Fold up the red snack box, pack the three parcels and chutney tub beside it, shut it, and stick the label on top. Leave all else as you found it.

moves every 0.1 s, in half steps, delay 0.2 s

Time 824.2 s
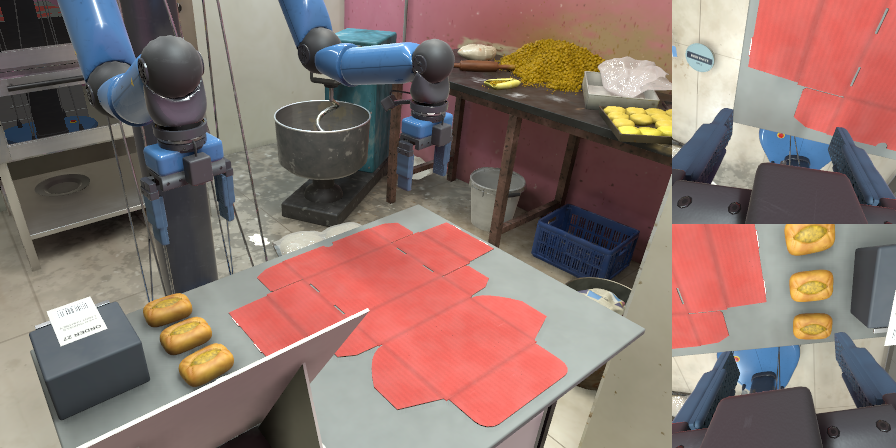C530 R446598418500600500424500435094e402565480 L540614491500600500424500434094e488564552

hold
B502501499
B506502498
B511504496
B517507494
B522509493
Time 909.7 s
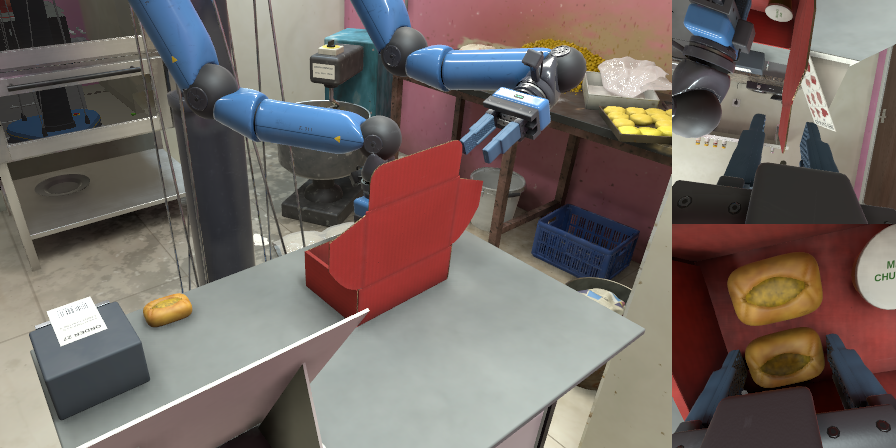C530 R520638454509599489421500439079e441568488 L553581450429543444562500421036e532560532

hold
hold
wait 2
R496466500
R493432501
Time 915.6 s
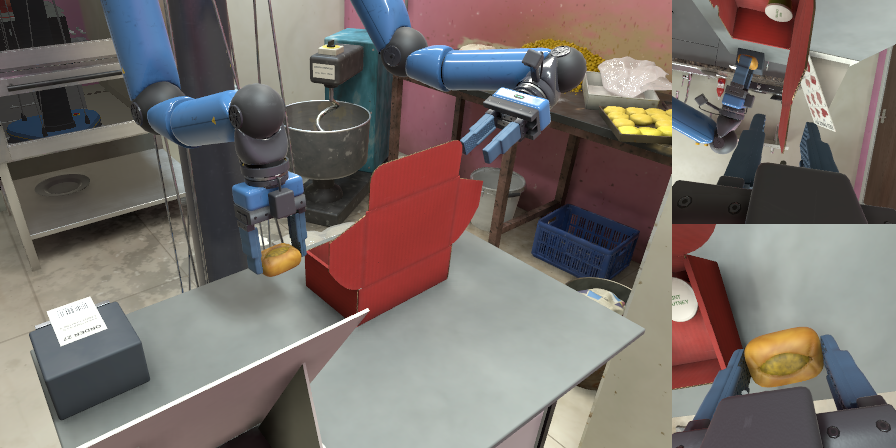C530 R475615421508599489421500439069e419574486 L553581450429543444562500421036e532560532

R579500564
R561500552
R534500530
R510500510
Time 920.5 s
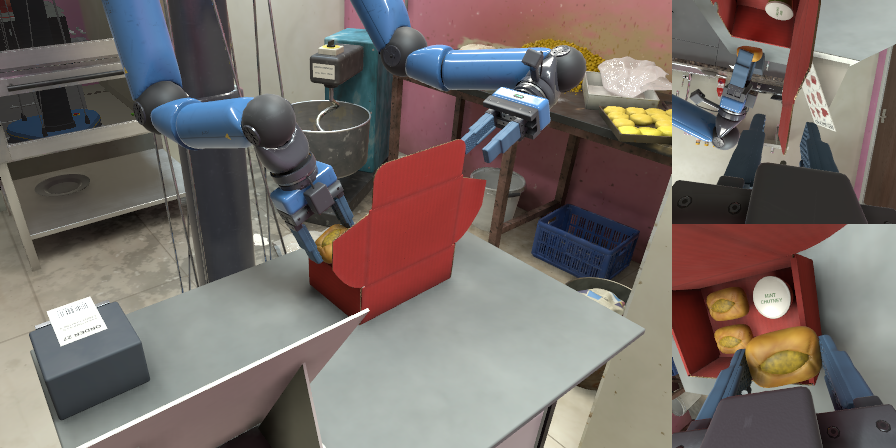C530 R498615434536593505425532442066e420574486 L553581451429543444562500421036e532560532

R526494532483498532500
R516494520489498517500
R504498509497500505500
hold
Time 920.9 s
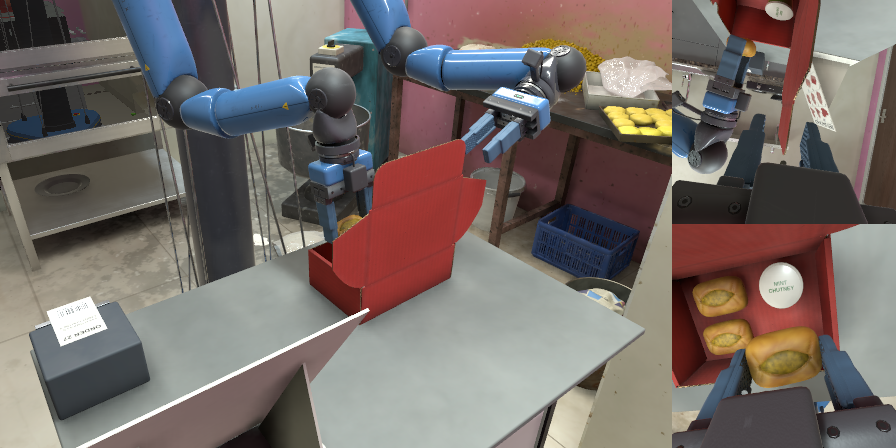C530 R504614442511599491421503439066e430572487 L553581450429543444562500421036e532560532

R498498499
hold
hold
hold
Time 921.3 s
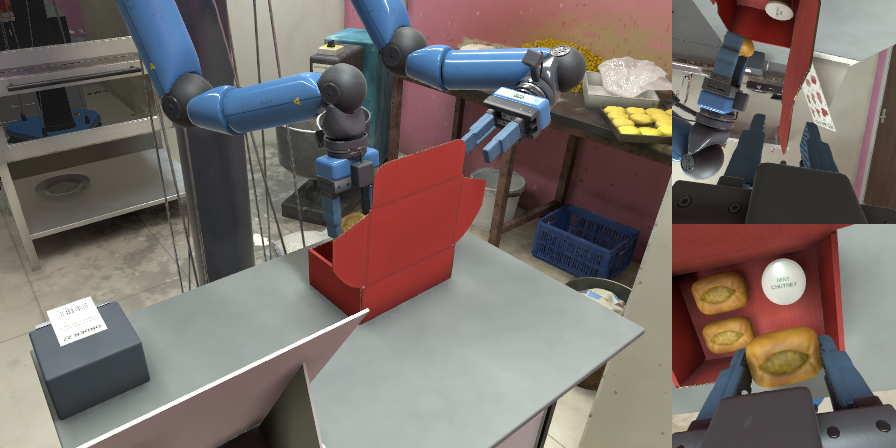C530 R505614443508599489421500439066e431572487 L553581451429542444562500421036e532560533

R500534500
R501570498
R499580497
R499574497
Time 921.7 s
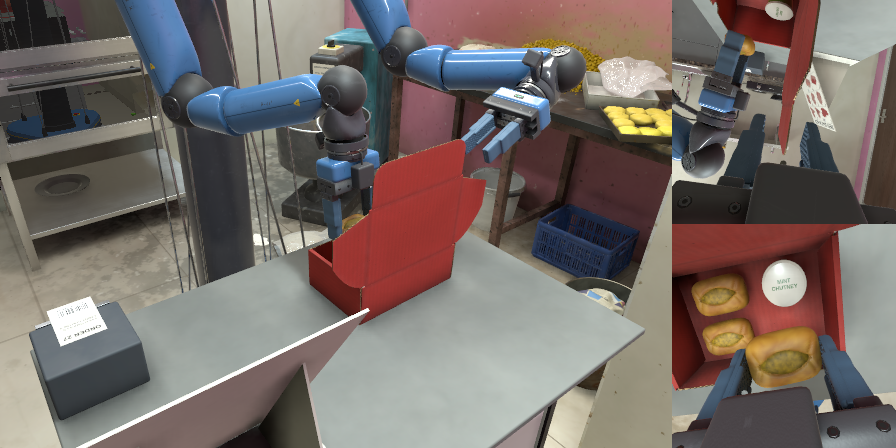C530 R505617443509599489421500439066e430572487 L553581451429542444562500421036e532560532

R498562499
R500546500498500499513
R500524500
hold
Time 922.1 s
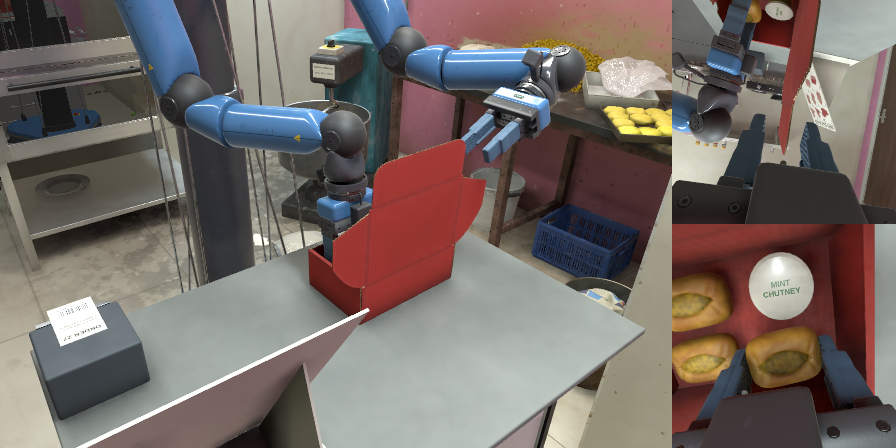C530 R505633442508599489421500439066e430572487 L553581450429543444562500421036e532560533

R499500502
hold
hold
hold
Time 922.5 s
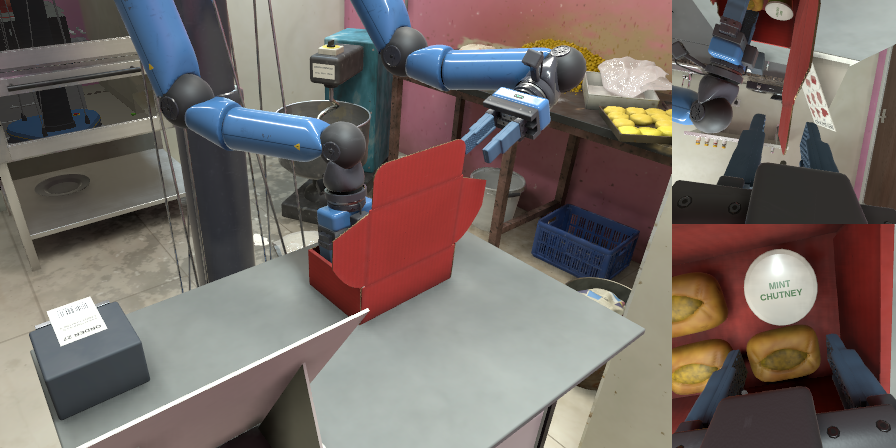C530 R505636442509599489421500439079e430572487 L553581451429542444562500421036e532560533

R501466503
R501430507
R500404512
R495396509504500497460
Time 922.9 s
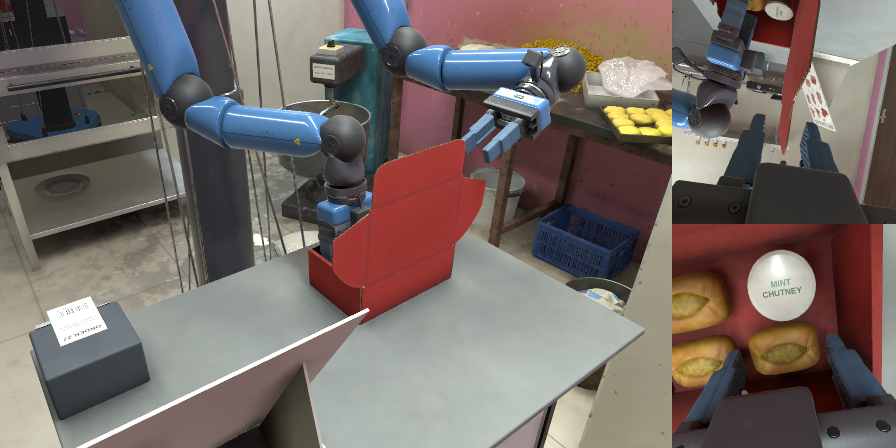C530 R505631443509599489421500439079e429572488 L553581450429542444562500421036e532560532

R485426485512502482460
R474464460522502464460
R466486449529502456460
R465492447528502454460
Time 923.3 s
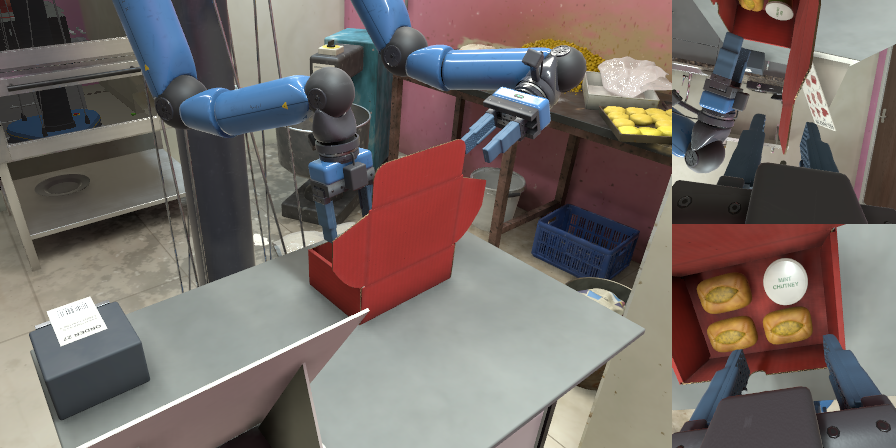C530 R504614443515599492421507439073e428573487 L553581451429542444562500421036e532560532

R465496447528502454460
R469498453526502457461
R481514471515502474500
R496534491
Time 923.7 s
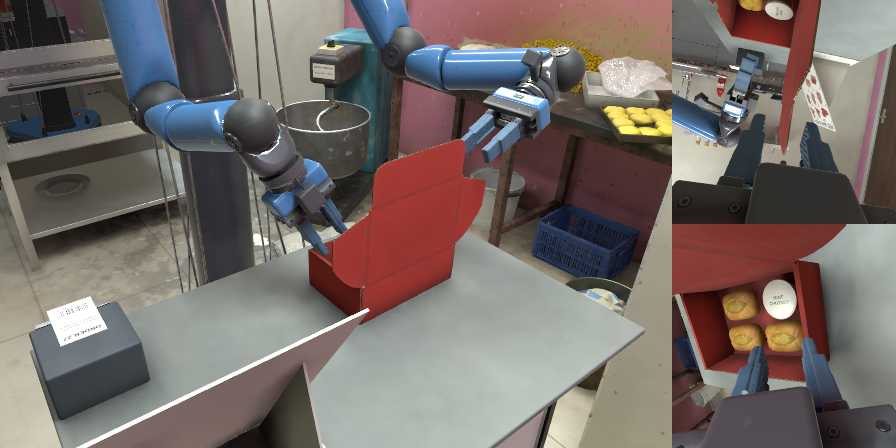C530 R495612430551585514431550448028e418574485 L553581450429543444562500421036e532560532

R502542501
R501540503500500500500
R499534502
R498528499
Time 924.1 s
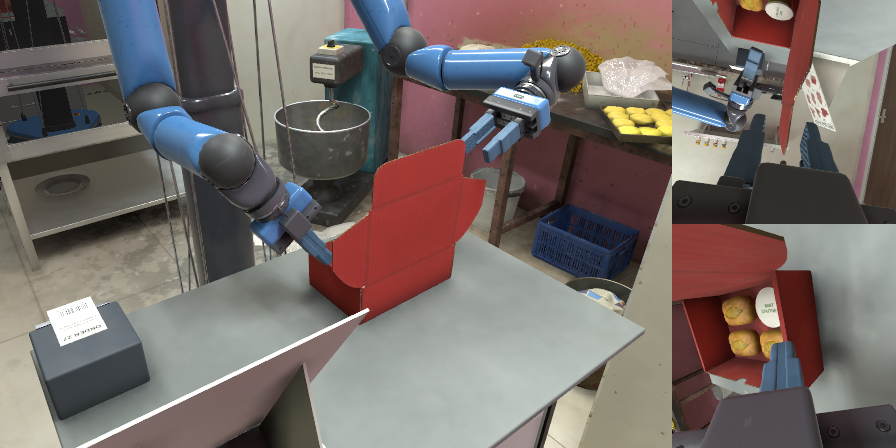C530 R494619428558580517435558450000e415575484 L553581451429542444562500421036e532560533

R498518499
hold
hold
hold
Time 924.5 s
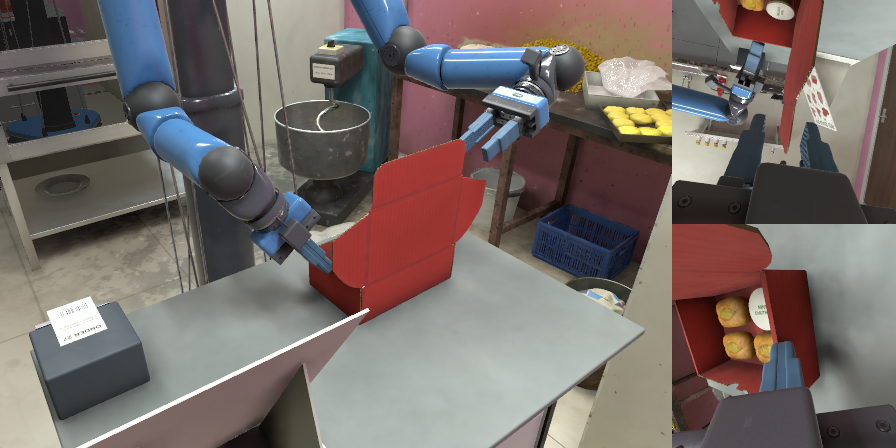C530 R494622428559579517436559450000e415574484 L553581451429542444562500421036e532560533

L485502478
L468502462502500501500
L461502455
L461502455502502501500
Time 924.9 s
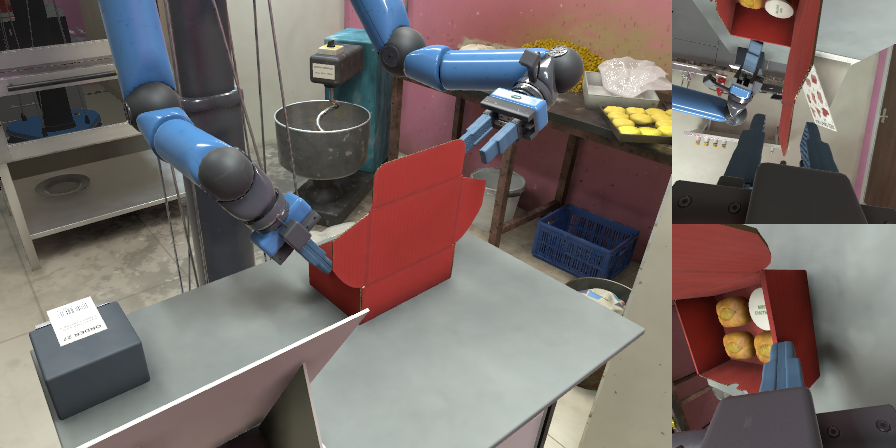C530 R494622428559579518436559450000e415575484 L551581448429542444562500421036e531560532

L462502456
L466502458501500503464
L480502475
L494500490
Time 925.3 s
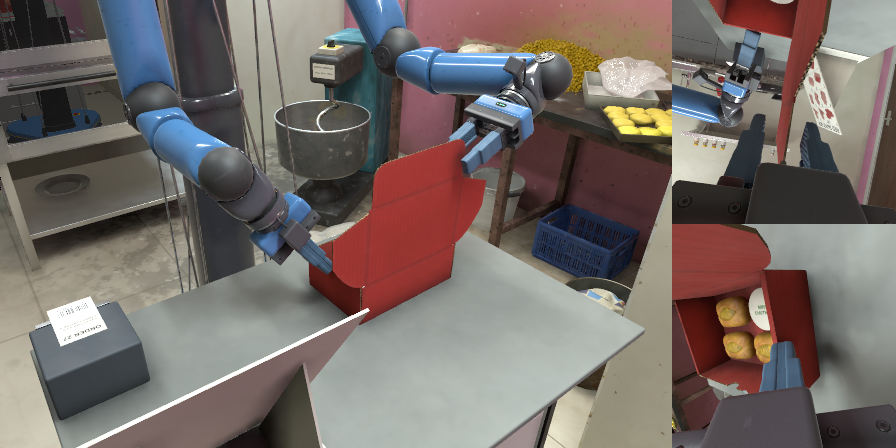C530 R494622428559579518436559450000e415575484 L543581440428543445561501421036e528560528

hold
hold
hold
hold
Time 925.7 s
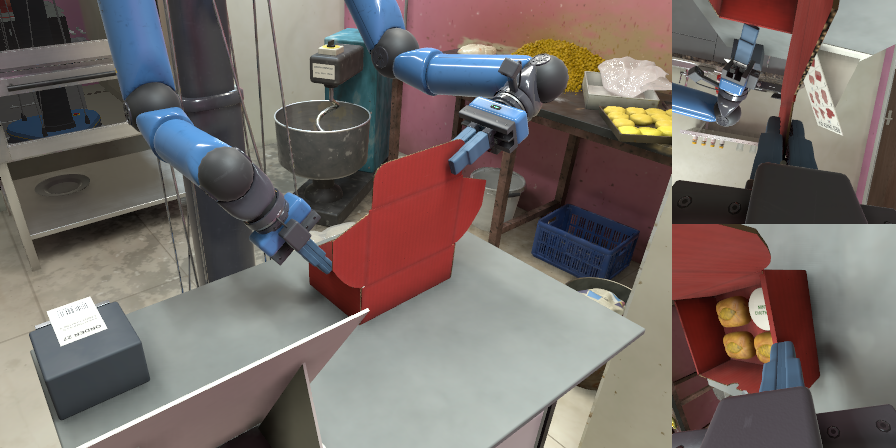C530 R494622428559579518436559450000e415575484 L540581437427542445561502421006e527560527

hold
L501502498499500497500
L499504502483500486500
L495506504464500471500
L493506508456500464500
L493508508456500464500
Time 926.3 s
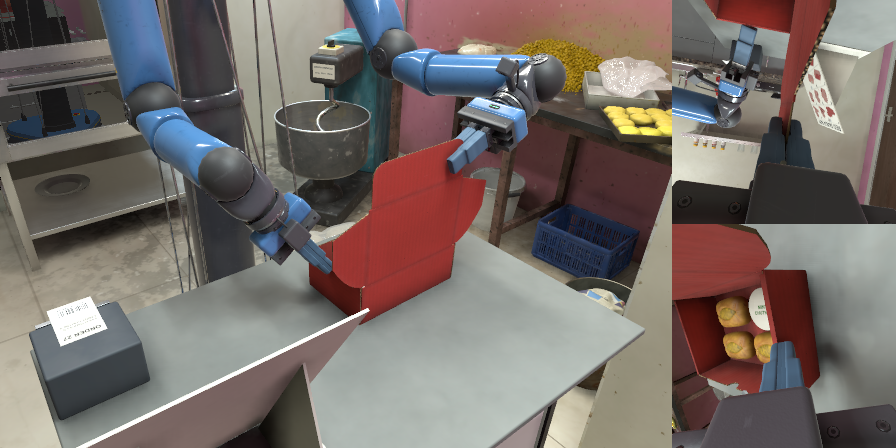C530 R494622428559579518436559450000e415575484 L540581437428542444561499421006e526561528

L494510506455500466500
L495510504453500465500
L495512504453502465500
L495514504455502466500
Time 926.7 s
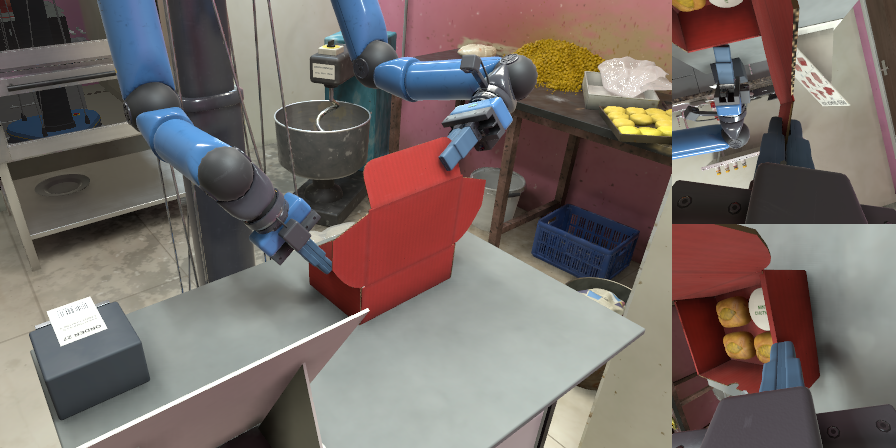C530 R494622428559579517436559450000e415575484 L538582440440538429554454430006e517568538

L495514504455500466500
L495514504455500466500
L497516501455500466500
L501516498456502464500
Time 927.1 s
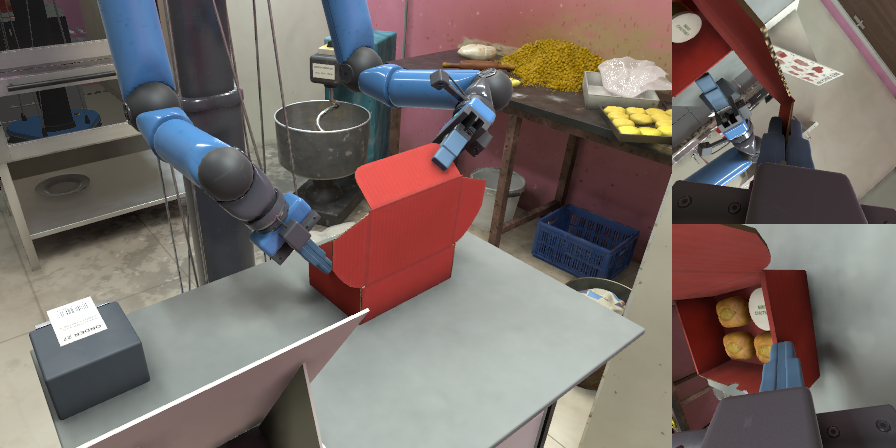C530 R494622428559579517436559450000e415575484 L537584442449526418537420452006e510573546

L501516498456502464500
L500516500455500466500
L500516500455500466500
L502516496456500464500
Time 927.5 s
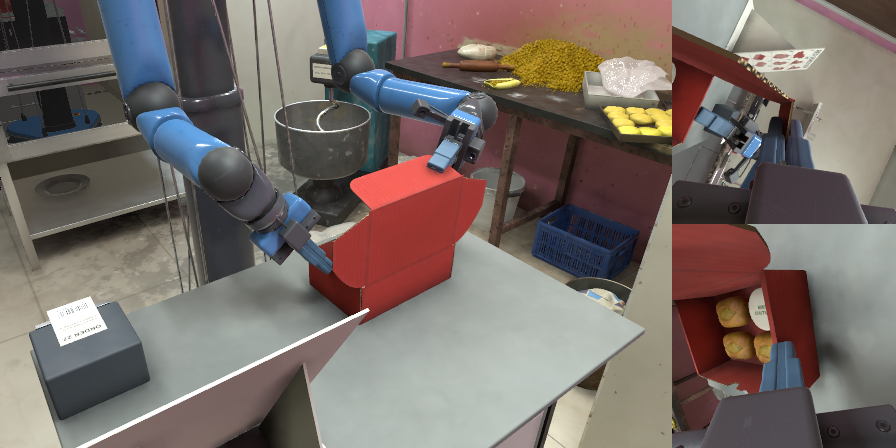C530 R494622428559579517436559450000e415575484 L536587442453509412513402483006e507574549

L503516495458500465500
L504516493458500465500
L504516493456500464500
L504514493458500468529
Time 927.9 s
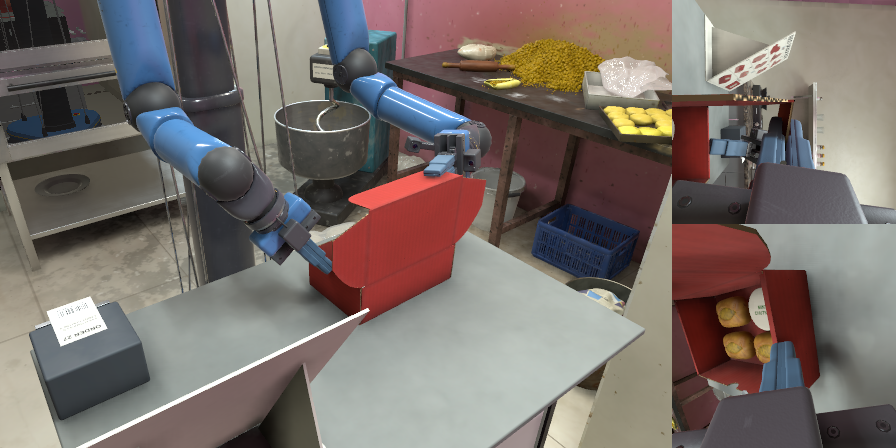C530 R494622428559579517436559450000e415575484 L536589443453492412490402514006e508574548

L503510495477500480500
hold
L501504498501500498500
L501502498
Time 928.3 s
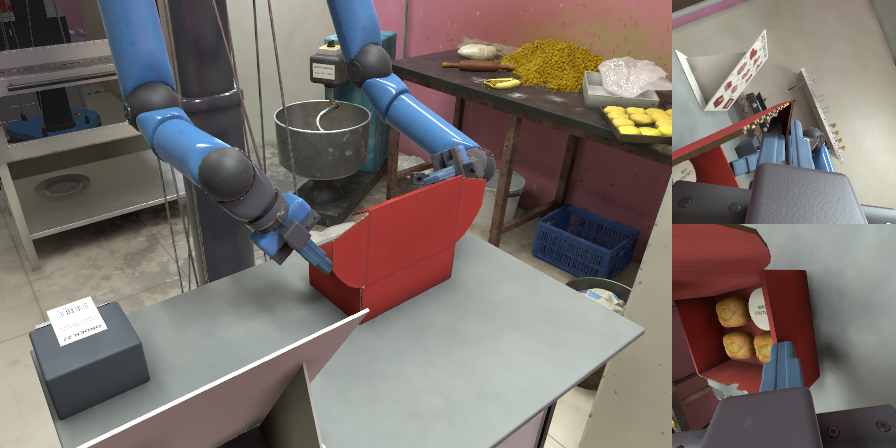C530 R494622428559579518436559450000e415575484 L536592442450476417467416544006e515570541

hold
hold
hold
L526498519511500509500
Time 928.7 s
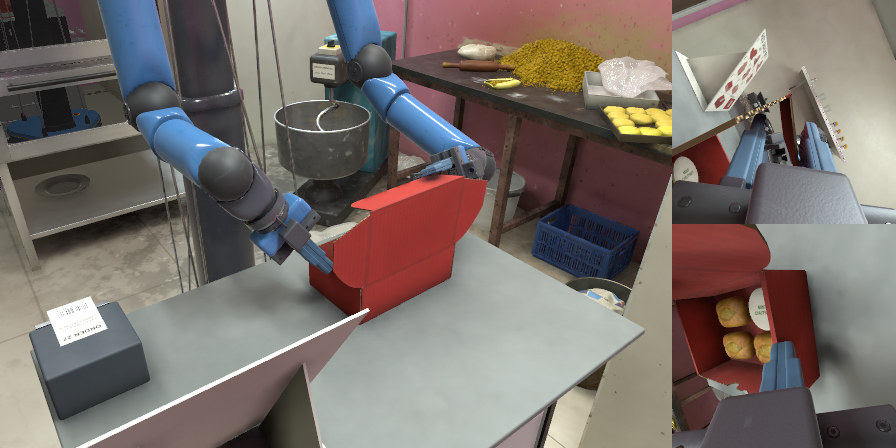C530 R494622428559579517436559450000e415575484 L536592442449477417466417544035e515570541

L554492543523500520504
L575488562532500525500
L584486567537502525500
L578496552540504518496
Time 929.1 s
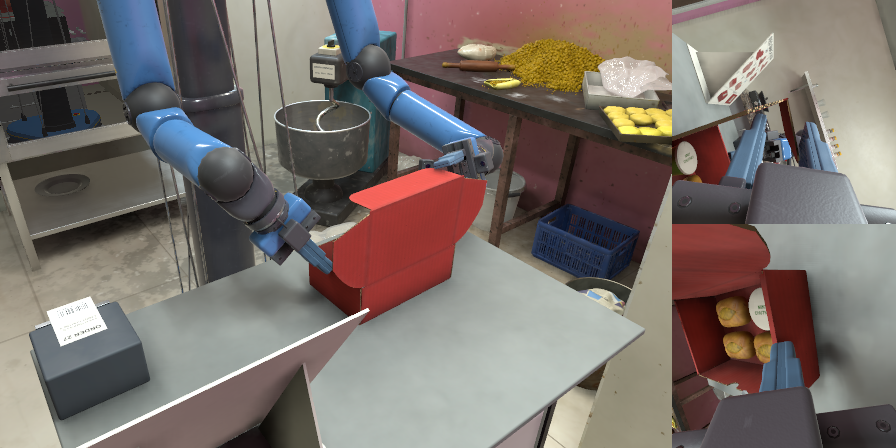C530 R494622428559579518436559450000e415575484 L544591449451482414474409534037e515571544

L566508530544510506488
L548522504546516491500
L534532484545522481487
L529534477545522477500
